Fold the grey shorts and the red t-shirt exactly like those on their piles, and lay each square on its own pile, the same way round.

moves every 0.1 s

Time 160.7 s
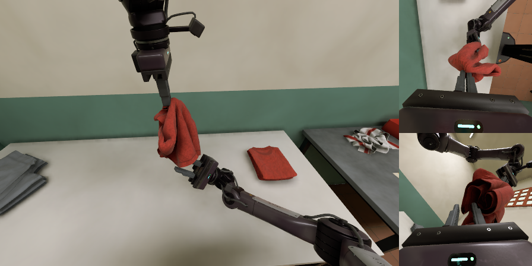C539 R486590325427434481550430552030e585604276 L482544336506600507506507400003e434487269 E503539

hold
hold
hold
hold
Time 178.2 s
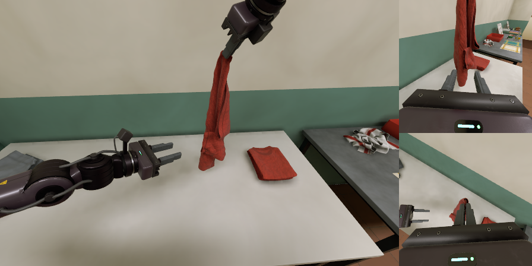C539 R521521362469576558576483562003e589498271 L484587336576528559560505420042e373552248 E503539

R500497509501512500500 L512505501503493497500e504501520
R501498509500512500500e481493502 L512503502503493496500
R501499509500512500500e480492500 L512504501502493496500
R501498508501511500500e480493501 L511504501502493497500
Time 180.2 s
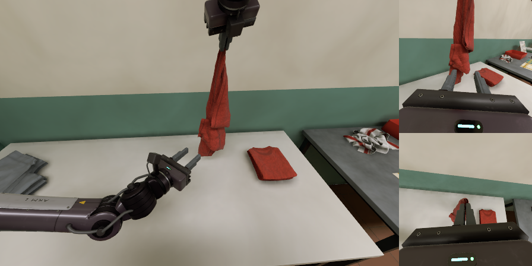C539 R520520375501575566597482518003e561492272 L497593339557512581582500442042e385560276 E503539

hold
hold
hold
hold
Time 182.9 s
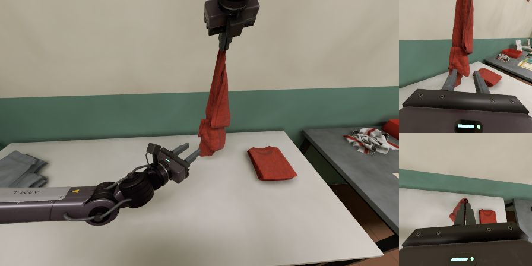C539 R520520375501575566597482518003e561492272 L498590342562513577578500437039e384557274 E503539

L504486512498507502500
L504486514498507502500
L506486514498508503500
L507487514497509503500
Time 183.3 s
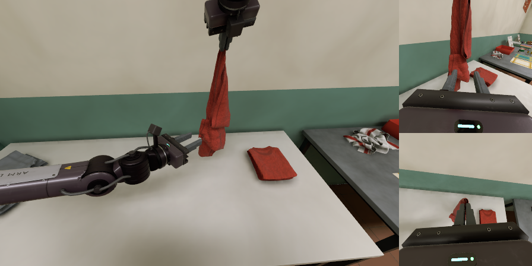C539 R520520375501575566597482518003e561492272 L500584349570518569570501429039e383551273 E503539

L507488513497509503500
L508488513498509503497
L509490513498509503500
L509492513497509502500e509489512
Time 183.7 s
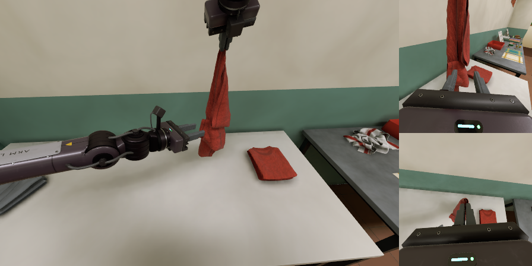C539 R520520375501575566597482518003e561492272 L503580355578524558560500420039e385547276 E503539

L510494512497509502500e510489513
L511496511498509503500
L511499510
L512500509
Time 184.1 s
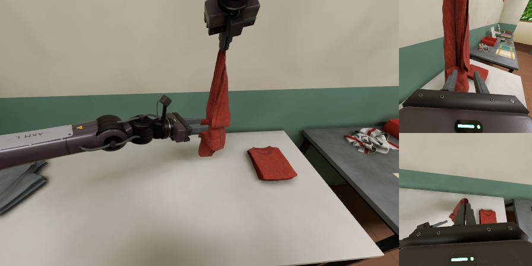C539 R520519375501575566597482518003e561492271 L507579361582528550552500414036e389543281 E503539

L513501507500500500500
L513501507
L514503506
L513504505
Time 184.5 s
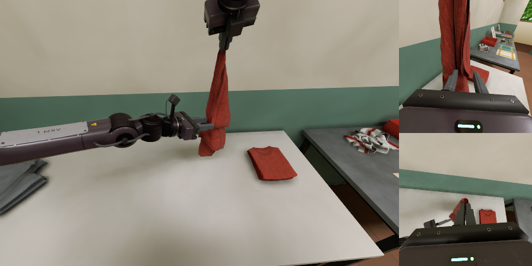C539 R520519375501575566597482518003e561492271 L513580364583528549551500414036e394544286 E503539

L512504504
L512504503
L511504503
L509504502
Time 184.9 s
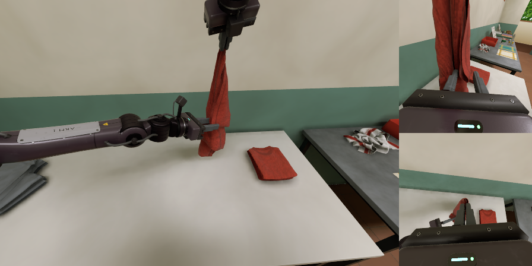C539 R520519375501575566597482518003e561492271 L517582366582527550552500414036e398545290 E503539

L505502500e506499505
L502500499e504498503
hold
hold
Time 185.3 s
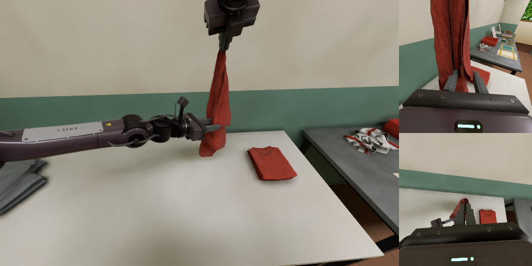C539 R520519375501575566597482518003e561492271 L518583366582527550552500414036e399544291 E503539

hold
hold
hold
hold
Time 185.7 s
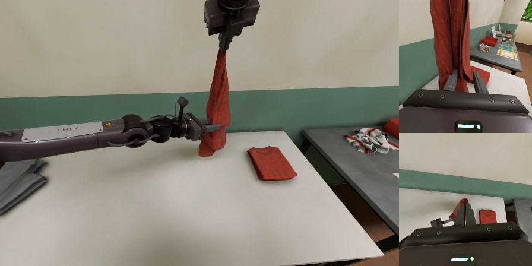C539 R520519375501575566597482518003e561492271 L518582366582527550552500414036e399544291 E503539

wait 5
L501499499500500500464
hold
hold
hold
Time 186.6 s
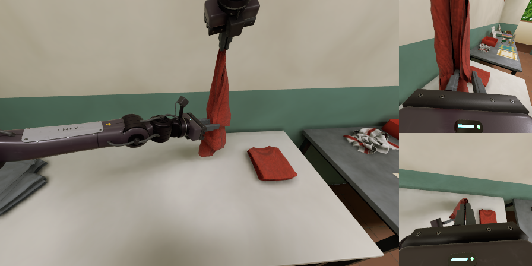C539 R520519375501575566597482518003e561492271 L518582367582527550552500414029e399544291 E503539

hold
hold
hold
hold
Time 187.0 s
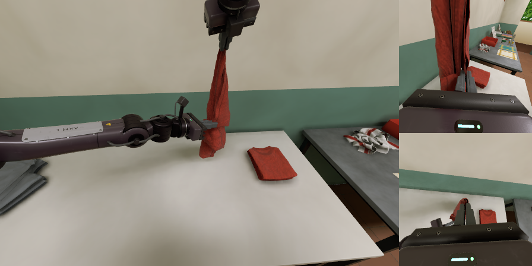C539 R520519375501575566597482518003e561492271 L518582367582527550552500414003e399544291 E503539

hold
hold
hold
hold
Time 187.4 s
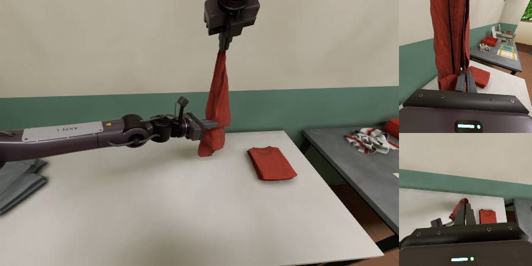C539 R520519375501575566597482518003e561492271 L518582367582527550552500414003e399544291 E503539

R501500498500498500500 L496497498501501502500
R502500498499497500500 L492494498502501504500
R502500497499496499500 L490493498502501506500
R502500497500495499500 L489493498502501507500
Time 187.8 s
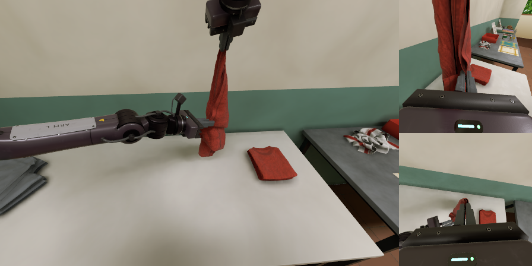C539 R520520375499576565595481524003e562492271 L514580366581532549550505414003e398542289 E503539

R503500497499494499500 L488492498502502507500
R503500497499494498500 L488491497502502508500
R502501497499493498500 L487490497503502509500
R502501497499493498500 L485489498503501509500
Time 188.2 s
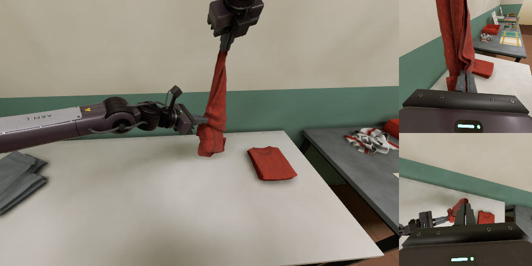C539 R521520374494577563592479534003e565492271 L508577366578539548547514413003e395538286 E503539

R503501497499492498500 L485489498503501509500e498486493
R504501497499492498500 L485489498503502509500e499484493
R504501497498492498500 L484488498503502510500e498487493
R503501497498491498500 L484487498504502511500e499488494
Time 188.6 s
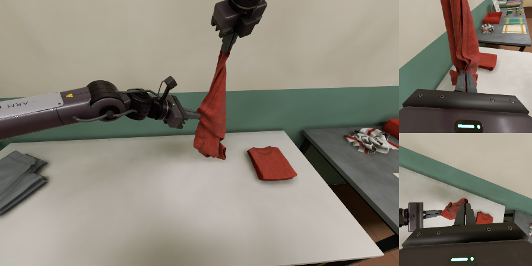C539 R522521374489579560586477545003e567492271 L501572365573548548542525413003e393532282 E503539

R503502496499491498500 L484487497504502511500e500487494
R504503496499491498500 L485487497504502511500
R503503495498490498500 L485487497504503512500
R504503496498490498500 L485487498503503512500
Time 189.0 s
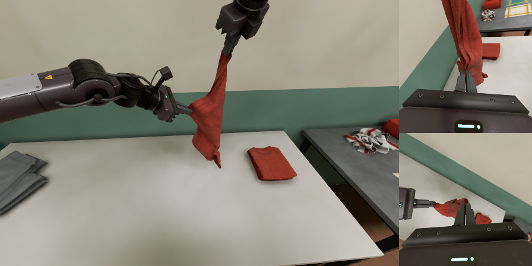C539 R523523373483581556578476558003e570492271 L493566365566557549533536413003e392526278 E503539

R504503496499490498500 L486487498503502512500
R504503496499490497500 L487486498504502512500
R504503496498490497500 L487486497504502512500
R504503496498490497500 L487486497504502512500
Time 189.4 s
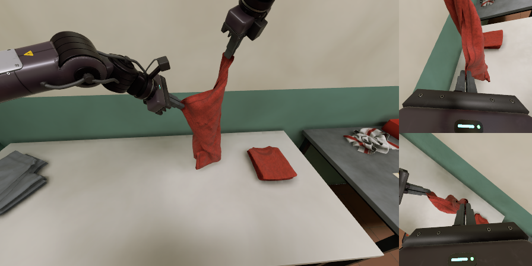C539 R524524372479583551567475569003e572493271 L487561364557565550523546414003e394520276 E503539

R504504495500490496500 L488486498502501510500
R504504495501490494500 L489486498500499509500
R504504495501489493500 L490486497499499509500e511483498
R504505495502489493500 L490486497499499508500e512482497
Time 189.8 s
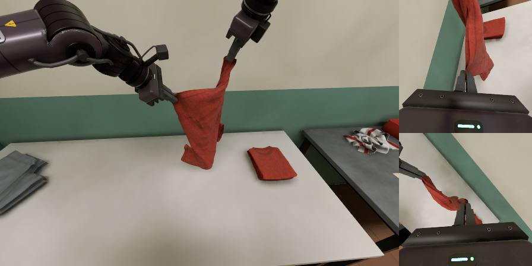C539 R525526370478585549553468579003e573492270 L482555364547573550517549414003e397514274 E503539

R505505495502490493500 L490487498499499508500e512485499
R505505495502490493500 L490486498499498508500
R504506496502490494500e500498497 L491487497499498508500
R504506496501490494500e500498498 L491488497499499508500
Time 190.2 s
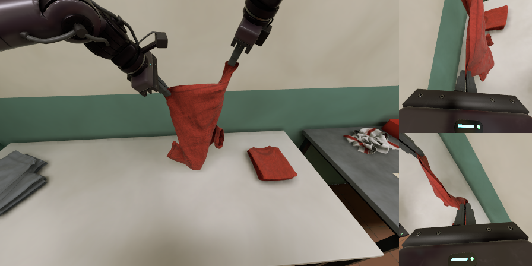C539 R527529369479585548537462585003e574491268 L477549363537578550513549414003e401508273 E503539

R505506495501491494500e501501502 L492488498499499508500
R504506495502491494500e503504504 L493488498499499507500
R504506495502491494500e503504503 L494488498499499507500
R504506495501491494500e501501501 L494488498499499507500
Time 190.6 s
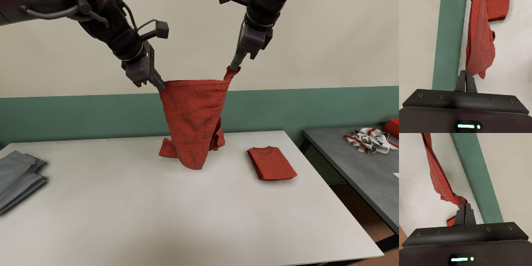C539 R528532368481586547521457588003e576492268 L474544363527583549509548413003e406502272 E503539

R504506495501492495500 L494490497499499507500
R504506495501492495500 L495490497499499506500
R504505496501493495500 L496490498499499506500
R503505496501493495500 L496491498499499506500
